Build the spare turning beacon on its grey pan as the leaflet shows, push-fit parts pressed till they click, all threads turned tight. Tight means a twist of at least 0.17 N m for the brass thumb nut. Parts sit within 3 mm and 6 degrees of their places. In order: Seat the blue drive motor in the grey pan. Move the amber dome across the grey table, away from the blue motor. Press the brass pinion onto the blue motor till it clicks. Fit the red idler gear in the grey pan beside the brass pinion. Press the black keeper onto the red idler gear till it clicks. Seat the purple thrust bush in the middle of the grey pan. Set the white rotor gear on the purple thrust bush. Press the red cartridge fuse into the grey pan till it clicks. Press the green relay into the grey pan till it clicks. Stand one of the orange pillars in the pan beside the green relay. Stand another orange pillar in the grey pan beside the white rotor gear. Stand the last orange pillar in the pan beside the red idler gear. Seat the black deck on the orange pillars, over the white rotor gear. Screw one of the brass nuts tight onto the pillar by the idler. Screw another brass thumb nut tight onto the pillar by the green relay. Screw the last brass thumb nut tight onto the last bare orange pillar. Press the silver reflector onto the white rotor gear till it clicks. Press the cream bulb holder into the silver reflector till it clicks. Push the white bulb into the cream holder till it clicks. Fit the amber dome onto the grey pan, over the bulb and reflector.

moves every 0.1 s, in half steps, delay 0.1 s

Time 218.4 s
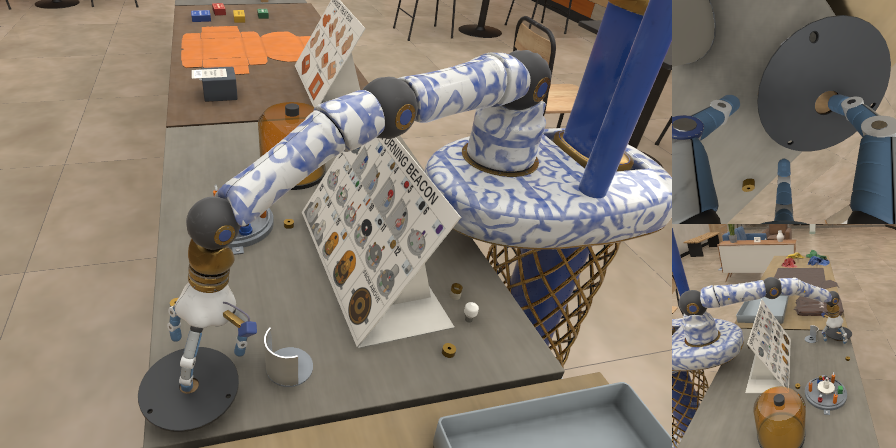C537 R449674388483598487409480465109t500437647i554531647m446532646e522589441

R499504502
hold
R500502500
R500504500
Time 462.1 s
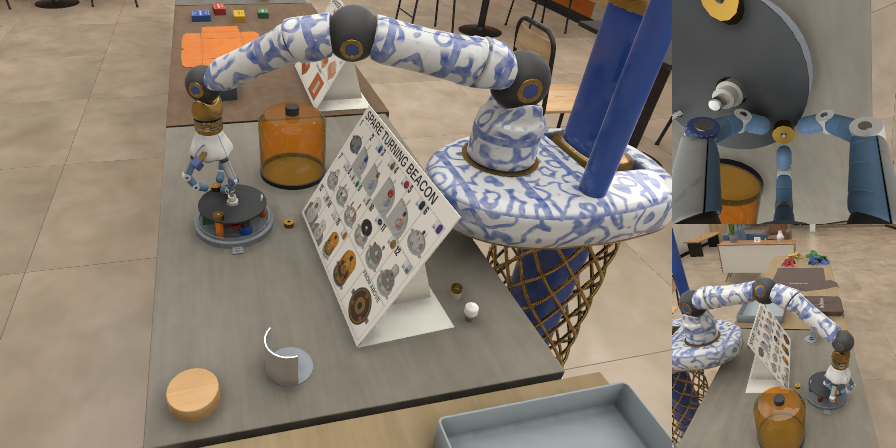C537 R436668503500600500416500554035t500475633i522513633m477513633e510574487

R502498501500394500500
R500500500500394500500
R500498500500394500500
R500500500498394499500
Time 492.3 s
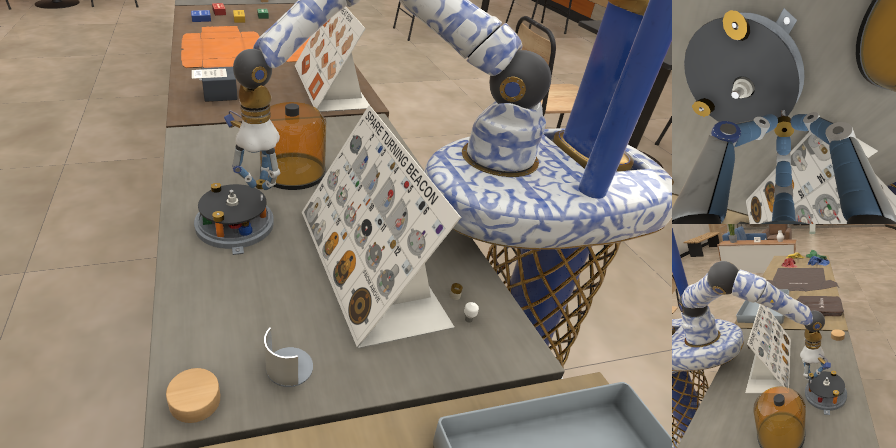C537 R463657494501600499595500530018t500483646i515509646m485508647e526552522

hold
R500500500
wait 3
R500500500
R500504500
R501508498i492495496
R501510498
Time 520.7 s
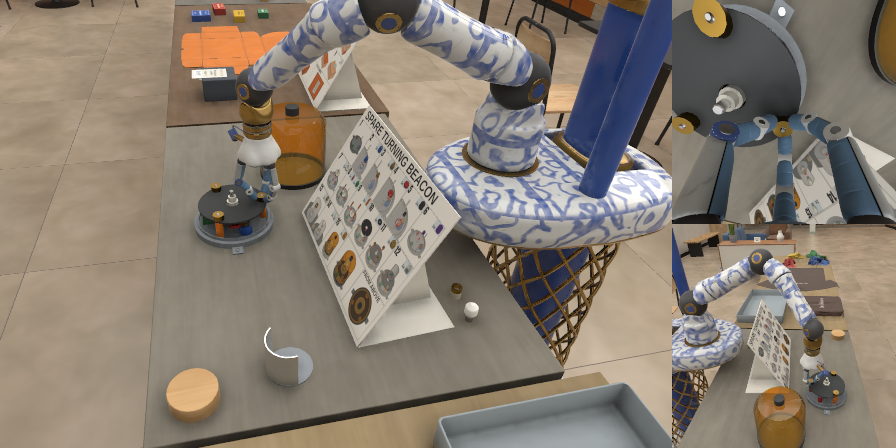C537 R464665494501600499597499525016t500483646i514507646m487509646e522554465

R500500500i478490487m518475483
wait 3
R499500502t500518490i481492489m515478486
Rt500508496i492497496m508492495
R499500502500498500500t500499500i501500500m499500500
Rt500499500m499500500
R499500502t500498500i501501500m498500500
R500498500500498500500t500498500i501501500m498500500
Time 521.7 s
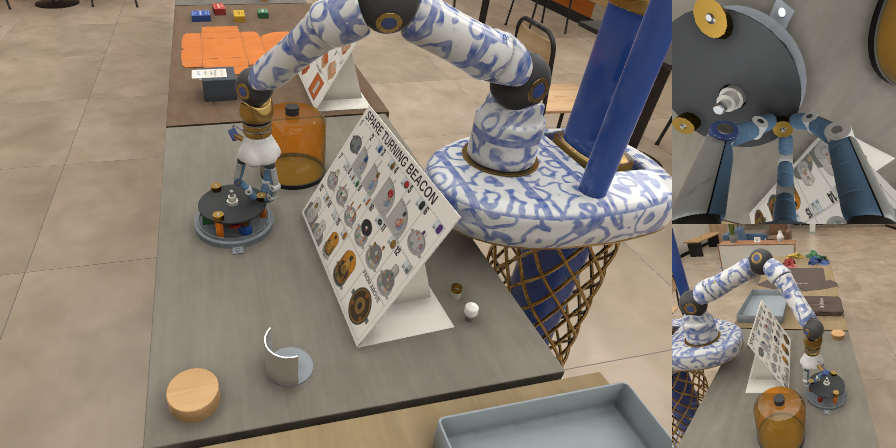C537 R464665494501600499597500525020t500481646i515507647m485511647e522554465

R501488498t500496500i504502500m496501500
R500476494500496500500t500496500i505504500m494501499
R504460478500480500500
R505452457500462500500m497500500
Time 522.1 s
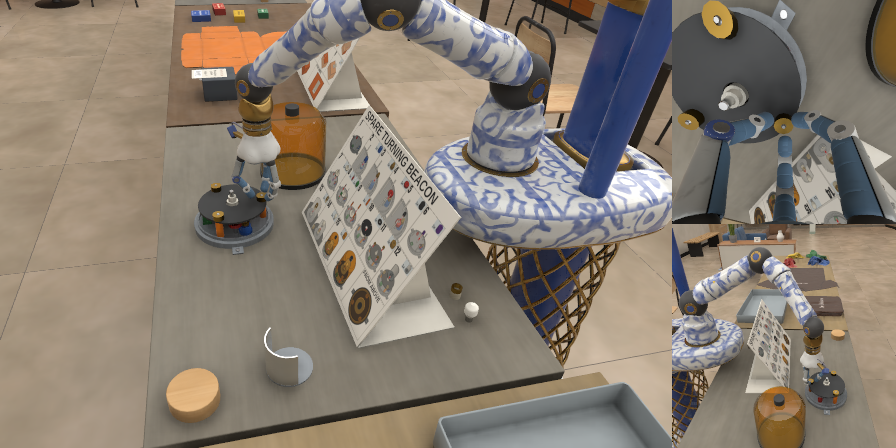C537 R463662493501600499596500527028t500477646i518510647m481512647e523553464

R509462437500444500500
R510480427500432500500
R509492424500428500500
R510496423500428500500
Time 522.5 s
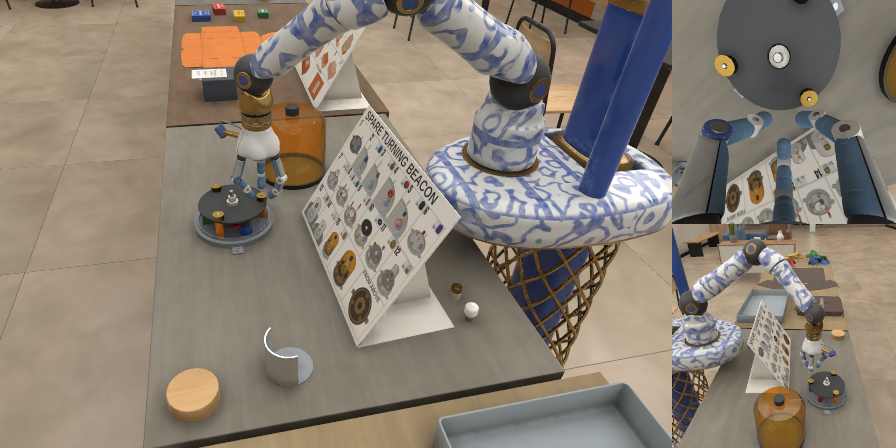C537 R465655481500600499579500561032t500476646i521512647m478512647e529546461

R510498423498426499500
R508498422498426499500
R508496422499428502500
R510498423499428502500
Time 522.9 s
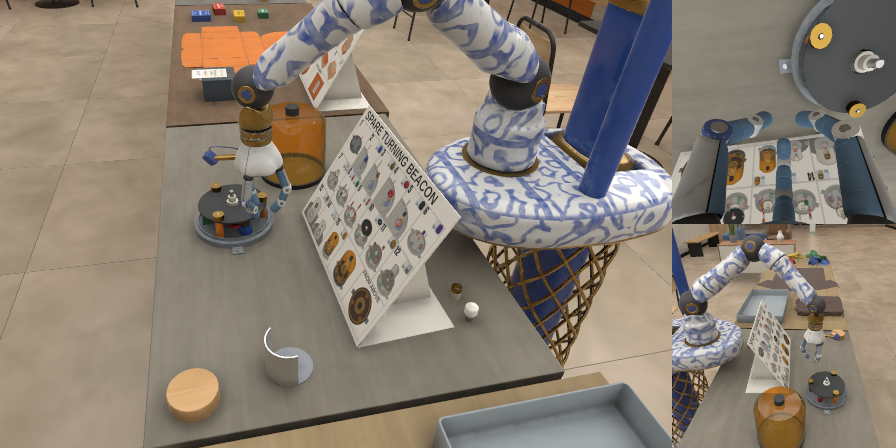C537 R467654464501600500535500594032t500476646i521512647m478512647e532544457

R512498423498428499500
R510498423498428499500
R510496423500428500500
R510496423499428502500
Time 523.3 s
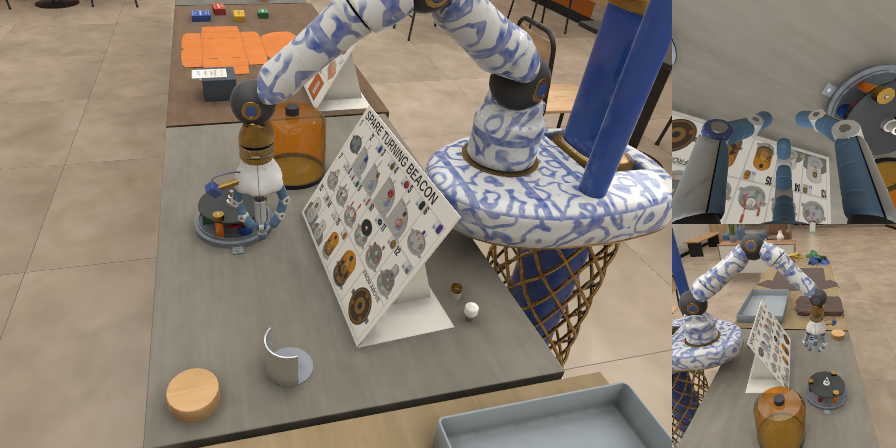C537 R469654447500600500481500598032t500476646i521512647m478512647e534544454

R509498424498428499500
R510498423498428499500
R510498423497428501500
R510496423497428501500
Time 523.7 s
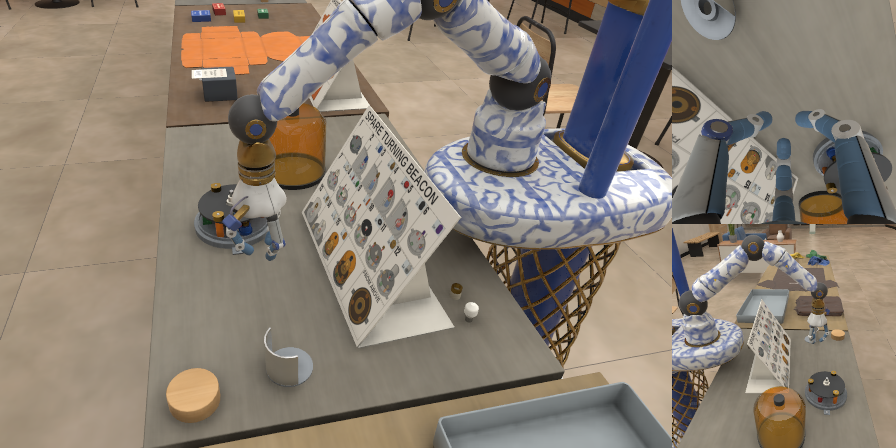C537 R471653431500600500433500574032t500476646i521512647m478512647e535545451

R509496424500428500500
R509498424500428500500
R510498423498428499500
R510498423497428501500
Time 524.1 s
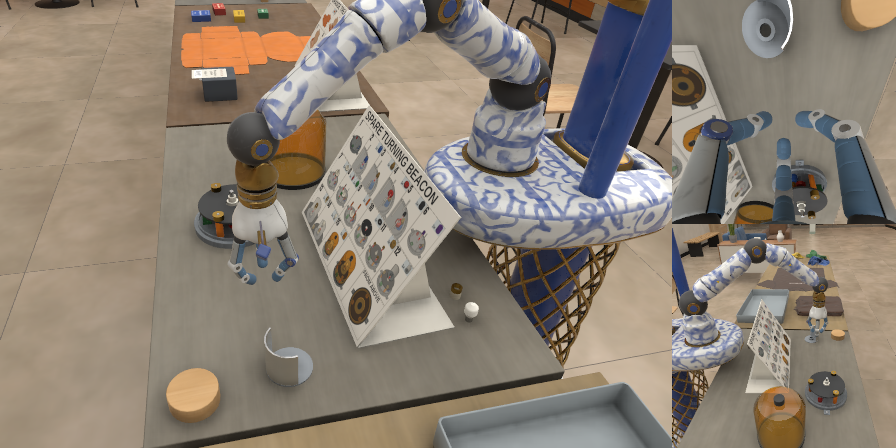C537 R473652414500600500404500528032t500476646i521512647m478512647e534549447

R510498423497428501500
R512498423500428500500
R509498424500430500500
R510502429497434501500
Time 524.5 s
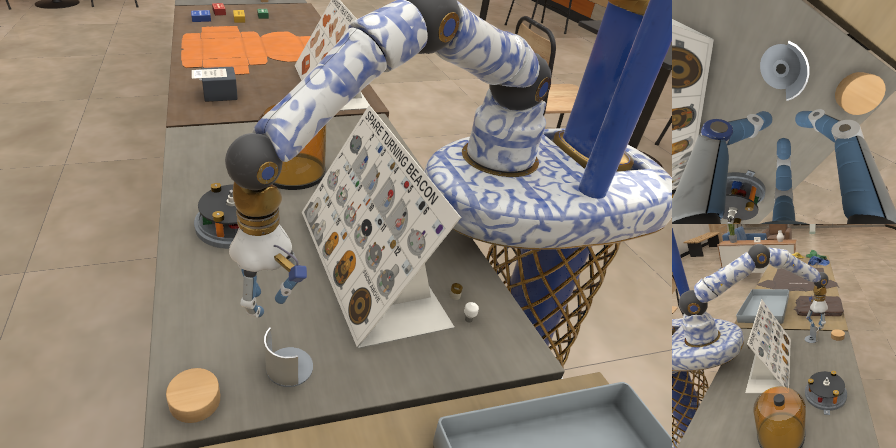C537 R475652397500600500403500474032t500476646i521512647m478512647e533556442

R508512445497448501500
R504522465500466500500
R501522481500482500500
R500516494
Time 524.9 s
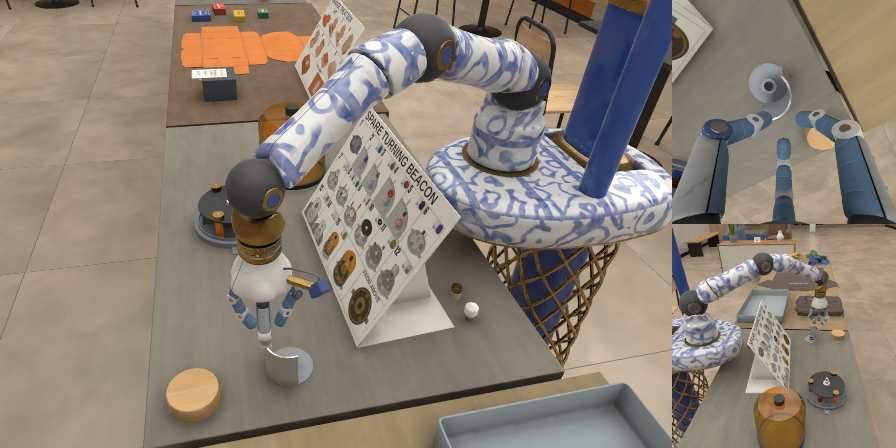C537 R476654385500600500421500439032t500476646i521512647m478512647e532565437

hold
hold
hold
R500500500
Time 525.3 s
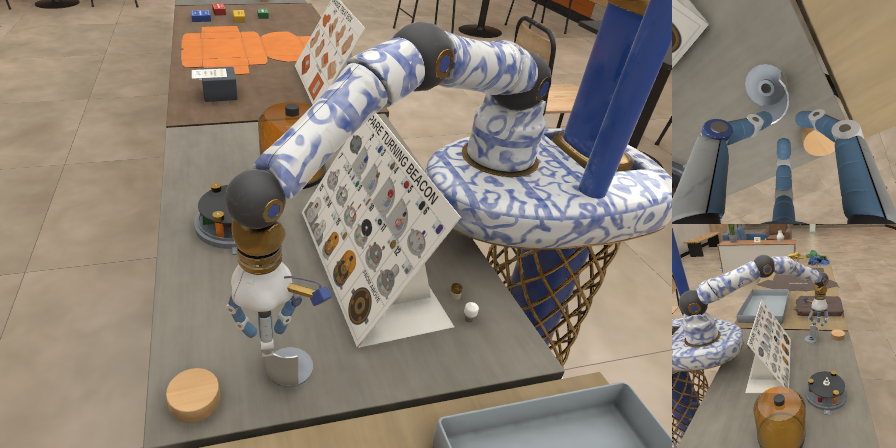C537 R476657384500600500422500437032t500476646i521512647m478512647e532567437

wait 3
R501508498500498500500i498499499m502499499
R504518495500496500500t500505499i492496497m508495497
R504534495500496500500t500501500i499499500m502499500
R504544495t500504499i495497498m505497498
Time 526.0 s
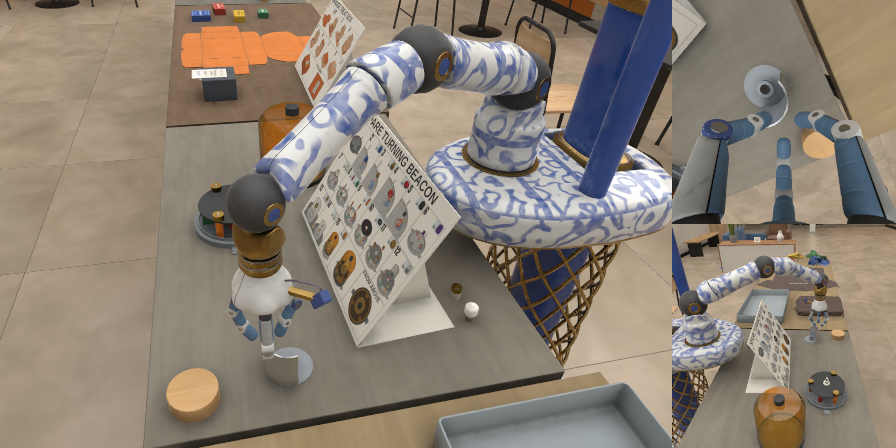C537 R476659383500600500423500436025t500478646i517510645m482510645e532569436

R501538496500498500500t500511496i487493494m513493494
R500526500t500499501i502501501m498501501
Rt500496502
Ri509505504m492505504
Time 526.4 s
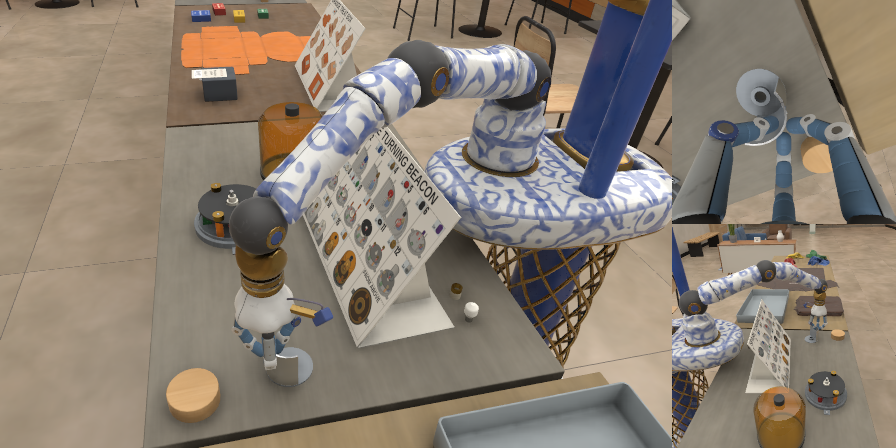C537 R477666383500600500424500435010t500484644i510506643m489506643e531573435

R502500501
hold
R500500500t500503500i498499500m502499500
Rt500505500i496498500m504497500
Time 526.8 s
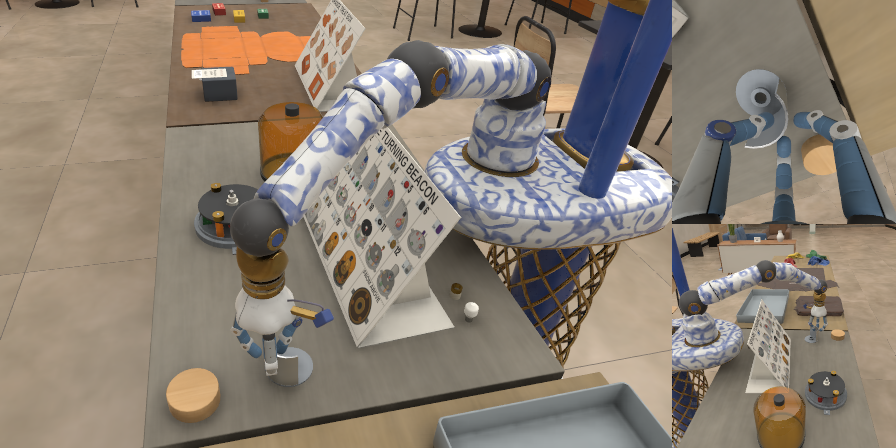C537 R477667383500600500424500435027t500478647i519511646m481511647e531573435

Rt500505500m505497500
R500500500500502500500t500505500i496498500m505497500
Rt500505500i496498500m505497500
Rt500505500i496498500m505497500
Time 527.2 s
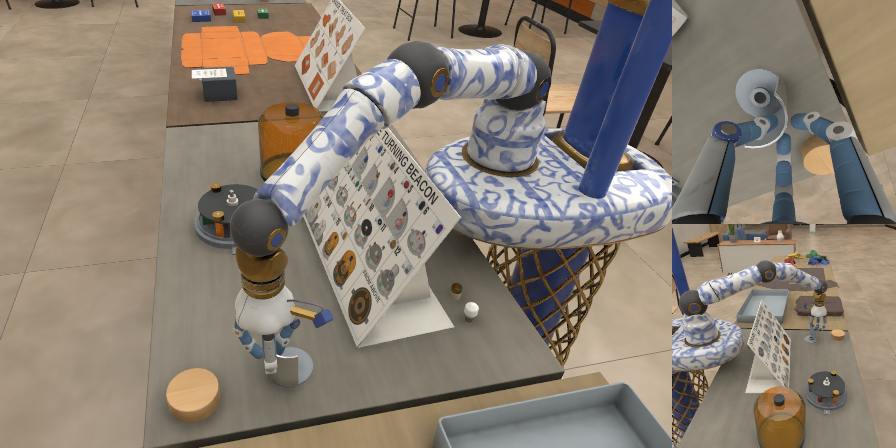C537 R477667383500600500424500435017t500484647i515509647m486508647e531573435

R500498500500502500500t500505500i496497500m505497500
Rt500505500i496497500m505497500
Rt500503500i496497500
R499500502500502500500t500499500i497499500m501500499
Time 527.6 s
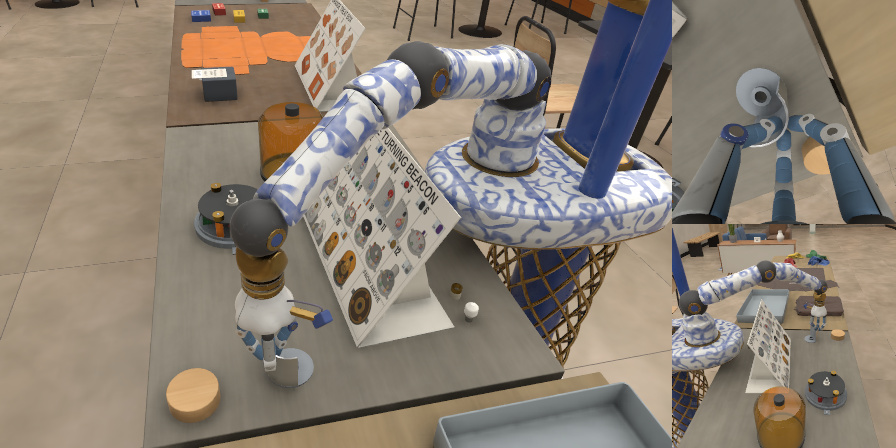C537 R477667383500600500423500436006t500490647i511506647m491505648e531573435

Rt500507496i492496495m509495494
Rt500514492i486492490m516490489
Rt500518490i483489487m519487486
R502500501500502500500
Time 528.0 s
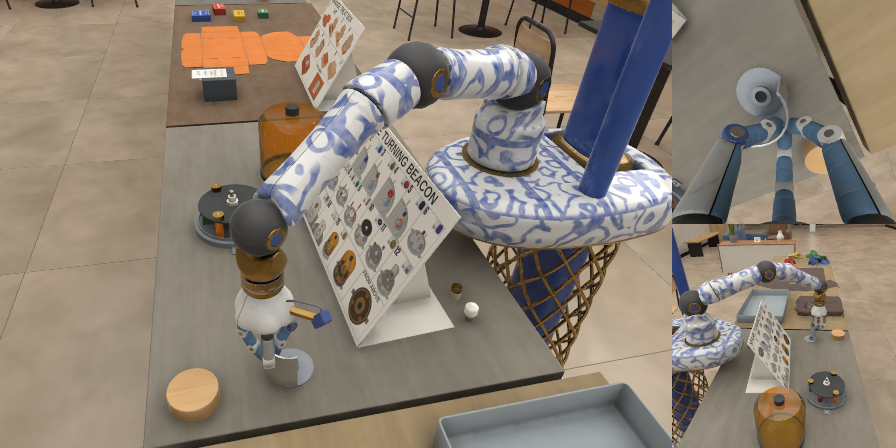C537 R477667383500600500423500437001t500491646i507505645m494504646e531573435

Ri485489489
R500498500
R500498500500502500500
hold
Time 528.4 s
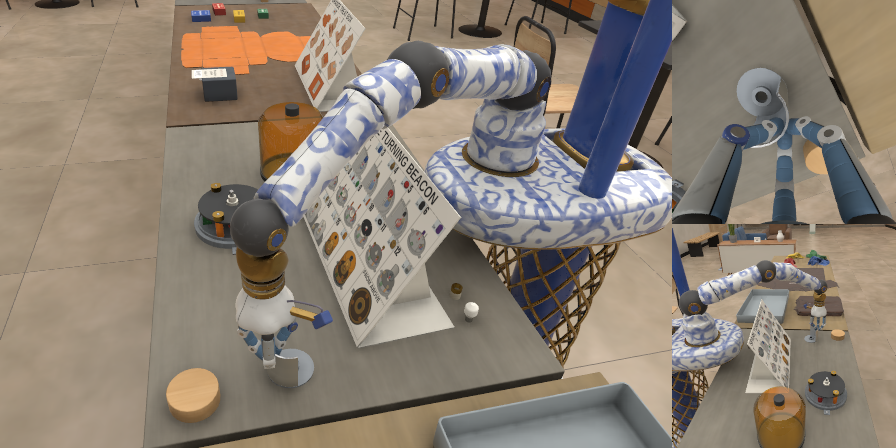C537 R477667383500600500422500437000t500492646i506505645m495504646e531573435

R500498500
R500488500500496500500i486489489m516487488
R499472502498492499500
R496450511498496499500
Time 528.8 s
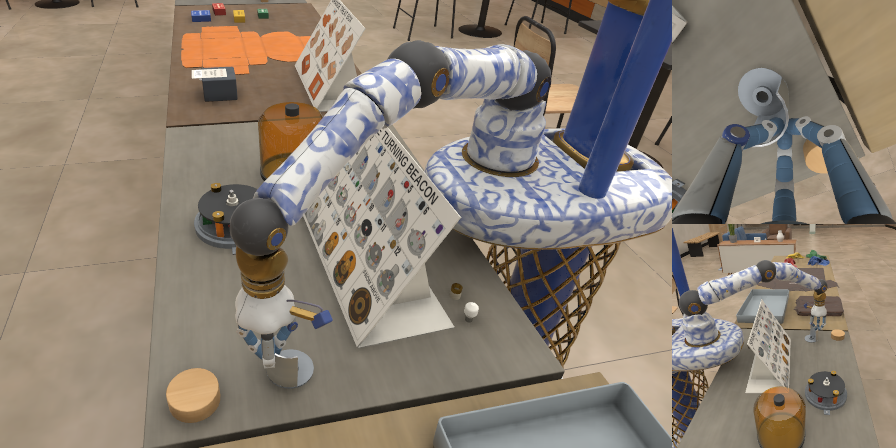C537 R477666383500600500422500437000t500492646i506505645m495504646e531572435

R490430522500504500500
R481424544500514500500
R473428567500524500500i486488490m515486488
R464442585501530498500
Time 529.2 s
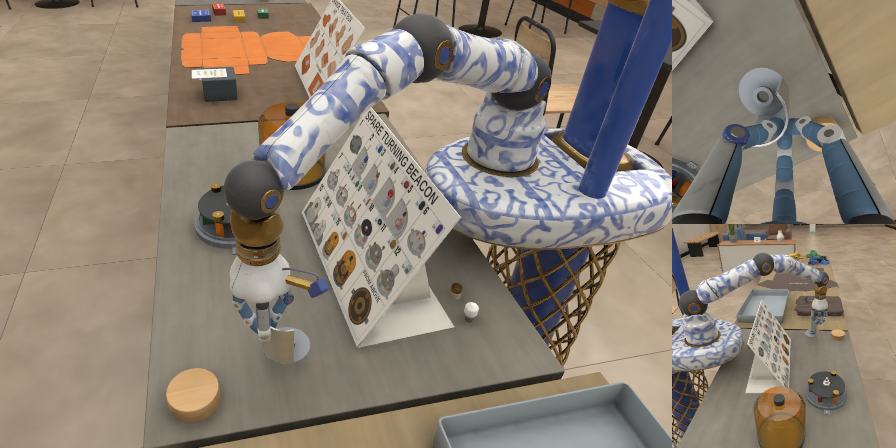C537 R475653388500600499421499439000t500492646i506504645m495504646e532562439

R461458592503532499500
R460470596503532499500
R459476598500534500500
R458482600500534500500
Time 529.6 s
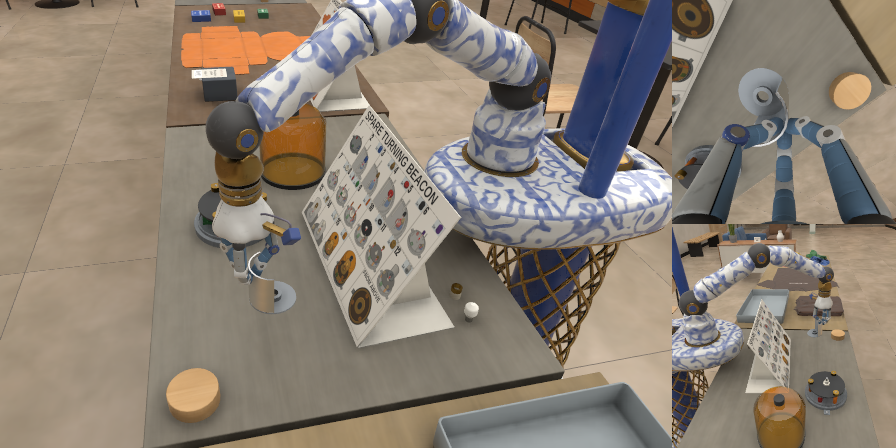C537 R467643407500600500409500459000t500491646i506504645m494504646e530552450

R458484600500534500500
R456482599502534501500i487488489m515485488
R458484600503534499500
R458484600501534498500i488491490m515490488
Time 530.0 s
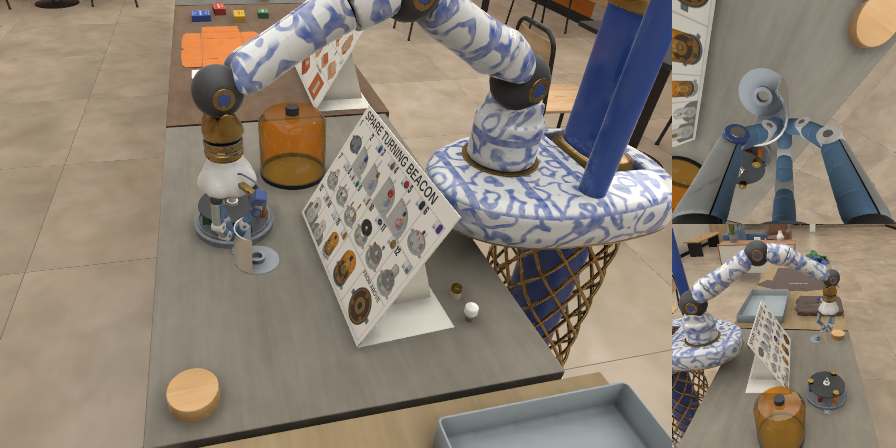C537 R458639429500600499401499484000t500491647i503504644m497503645e528548459

R459484598500534500500
R458484595500534500500t500518489i487491490m516490487
R462488590502530501500
R470504570502524501500
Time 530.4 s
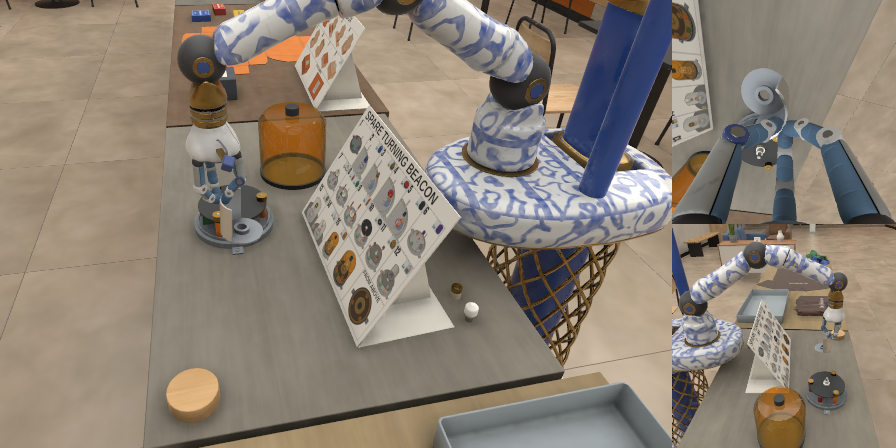C537 R449636451500600499400500510000t500491647i504504644m497504645e524548468

R483518545500516500500
R492518521
R497512507
R500506500
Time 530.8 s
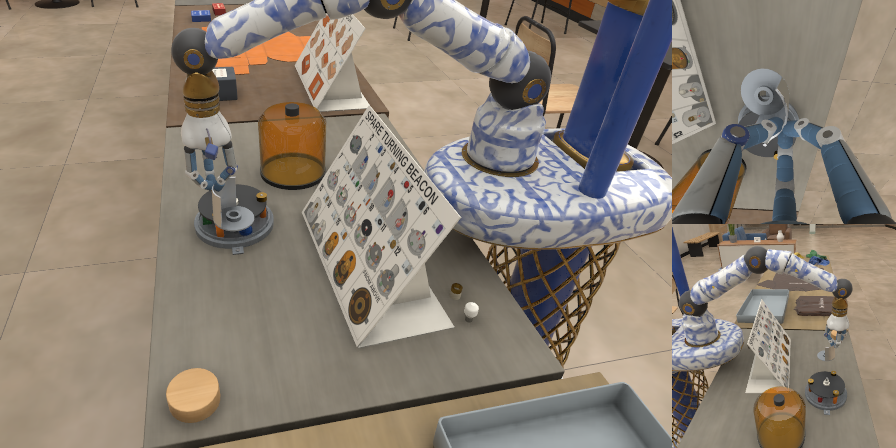C537 R444638462500600499402500522000t500491647i503504644m497504645e521551473

hold
R500500500
hold
B500499500
B500493500
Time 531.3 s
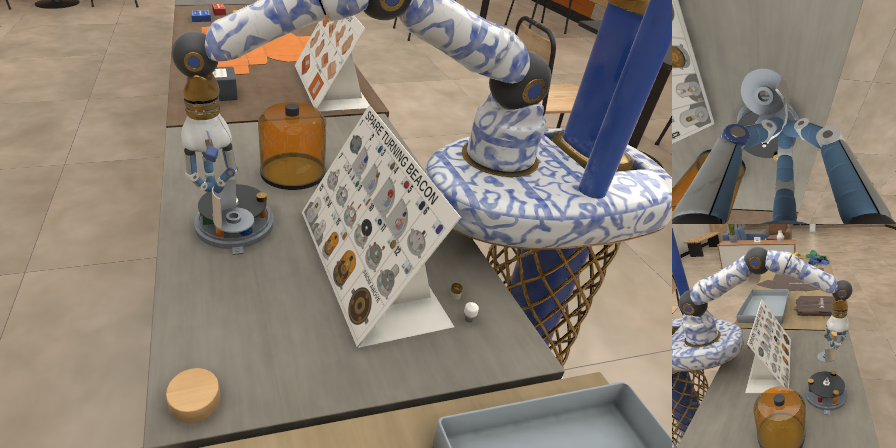C537 R444639462500600500402500522000t500491647i503504644m497504645e521551473

B500480500
R499500504500502500500t500517490 B500467500
B500457500
B500452500
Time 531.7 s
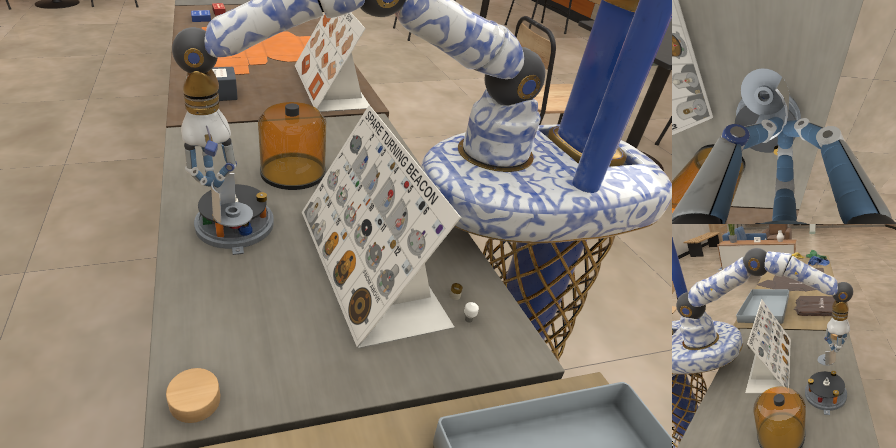C537 R443639469500600500403500523000t500491647i503504644m497504645e519551480

B500452500
R502498501 B500457500
B501465500
B501477500
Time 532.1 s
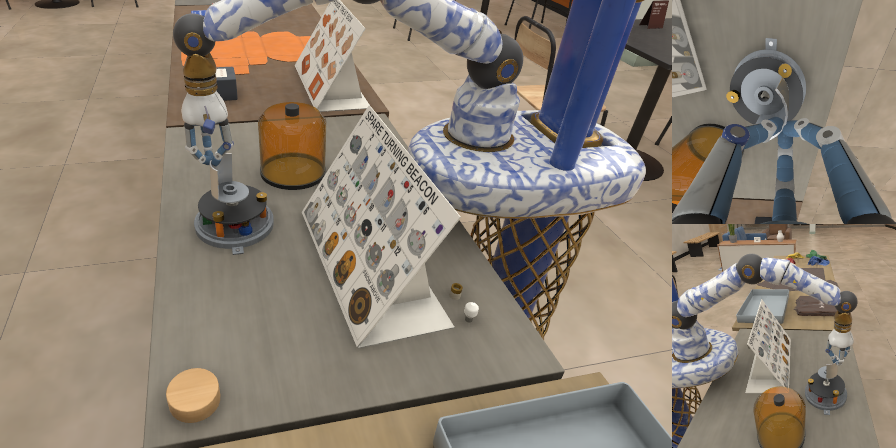C537 R438639489500600500403500523000t500491647i503504644m497504645e515551500

hold
hold
B500500500
R500506496
